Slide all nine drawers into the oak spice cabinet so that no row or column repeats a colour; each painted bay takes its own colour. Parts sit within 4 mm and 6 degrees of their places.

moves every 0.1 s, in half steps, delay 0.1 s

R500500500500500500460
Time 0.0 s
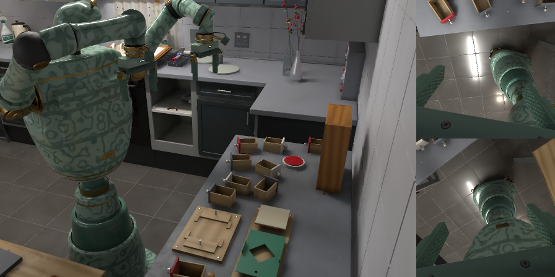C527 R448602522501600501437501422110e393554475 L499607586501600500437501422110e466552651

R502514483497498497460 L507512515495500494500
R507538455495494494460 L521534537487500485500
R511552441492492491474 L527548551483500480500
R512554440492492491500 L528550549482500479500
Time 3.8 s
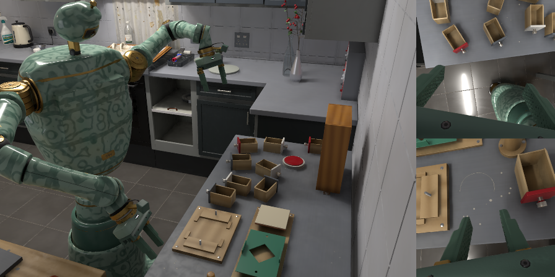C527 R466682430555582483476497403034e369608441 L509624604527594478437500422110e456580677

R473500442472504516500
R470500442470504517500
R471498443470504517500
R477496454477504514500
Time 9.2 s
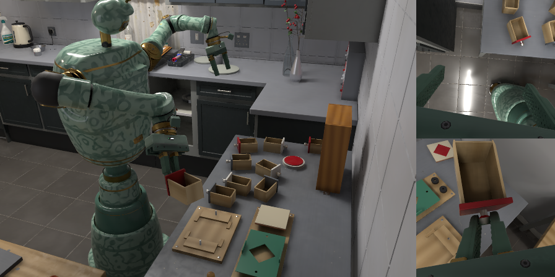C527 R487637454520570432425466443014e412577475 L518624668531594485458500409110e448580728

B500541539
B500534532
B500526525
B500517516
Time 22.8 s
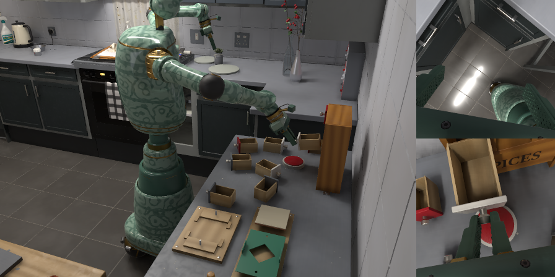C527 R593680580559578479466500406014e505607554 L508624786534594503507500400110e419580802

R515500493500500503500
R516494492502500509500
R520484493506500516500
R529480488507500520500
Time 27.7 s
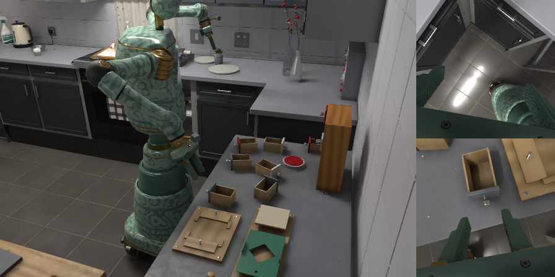C527 R492681523546587480460500408044e410590544 L508624786534594503507500400110e419580802

R503504500
R519534492
R538564484
R537572482
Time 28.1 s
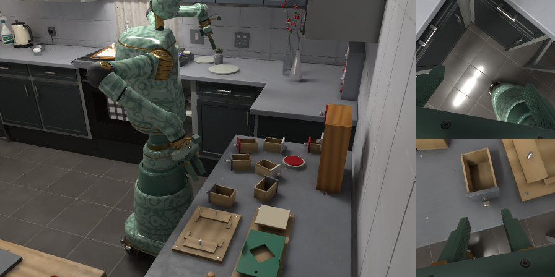C527 R495686522546587480460500408044e415596540 L507624786534594502507500400110e419580802

R524562488
R510542497
R504526499
hold
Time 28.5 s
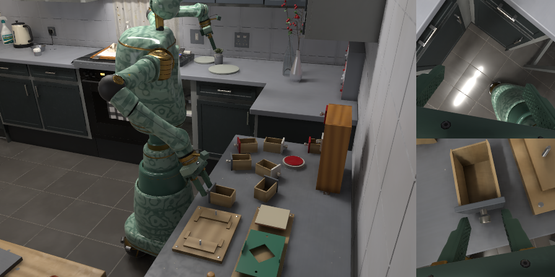C527 R500698520546587480460500408044e421603537 L508624786534594502507500400110e419580802

R500504500
hold
R500500500500500500460
R500498500500500500460
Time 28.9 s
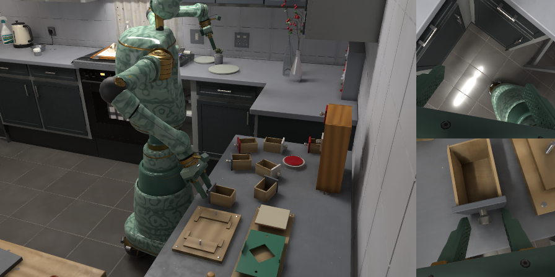C527 R500699520546587480460500408044e421603537 L508624786534594503507500400110e419580802

R500498500500500500460
R500500500500500500485
hold
hold
hold
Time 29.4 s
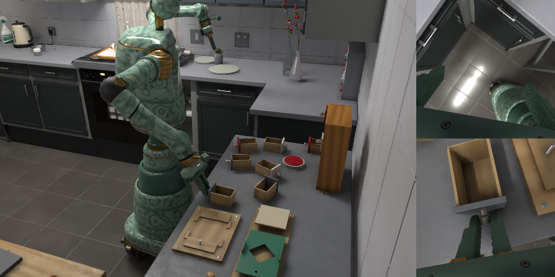C527 R500699520546587480460500408014e422603537 L508624786534594502507500400110e419580802

hold
R500474500e488488505
R504448502e481476508
R526434512497500497500e488474505
R550434523498498494500e506484498
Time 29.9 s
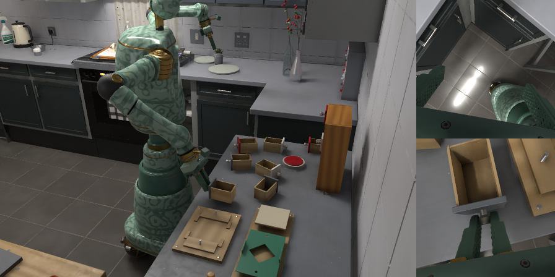C527 R502690521546586480460500408014e419599538 L507624786534594503507500400110e419580802

R575450531496496493500e529504488
R589470538496498493500e551518480
R594484541496498493500e563528479
R594488541496498493500
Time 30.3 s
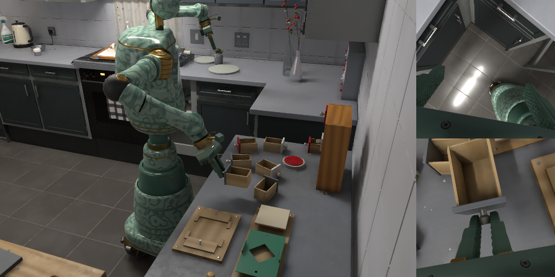C527 R520683529551584479461500408014e429602535 L508624786534594503507500400110e419580802

R594490541499498493500
R596490543499496493500
R596492543496496493500
R594492541496498493500
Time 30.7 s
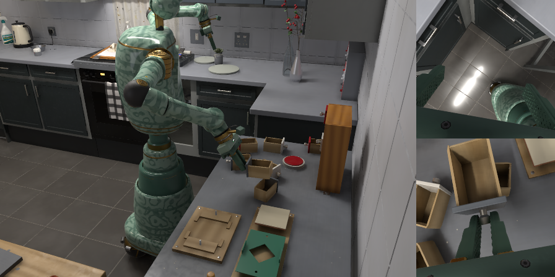C527 R540681538555581479463500407014e447605532 L508624786534594503507500400110e419580802

R593492542496498493500
R593492542496498493500
R593492542496496493500
R587492539498496494500
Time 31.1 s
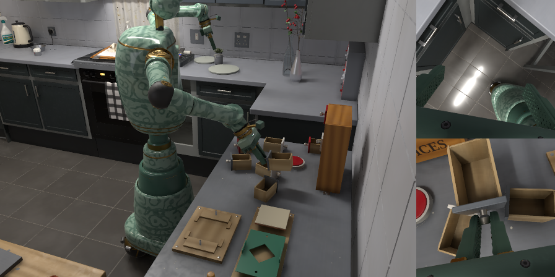C527 R560680546559577478465500406014e467606534 L508624786534594503507500400110e419580802

R575492534498498494500e572500521
R559494527e558496519
R531494516500500497500e530498511
R509498505e508502504
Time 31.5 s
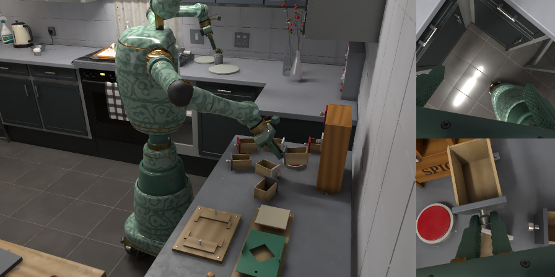C527 R573679552561576477466500406014e479607538 L508624786534594502507500400110e419580802

Re500498500
hold
hold
R522498489
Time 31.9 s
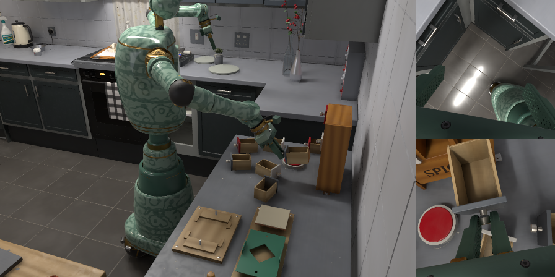C527 R573679552562576478466500406014e480606538 L508624786534594502507500400110e419580802

R546496480
R547500482
R534502487
R519502492
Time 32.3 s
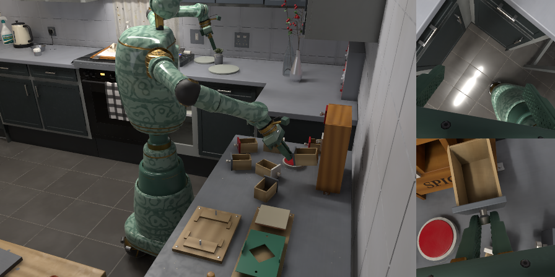C527 R582679549561576478466500406014e486607540 L508624786534594502507500400110e419580802

R512502493501500502500
R515494493502500509500
R522484492506500516500
R529480488507500520500
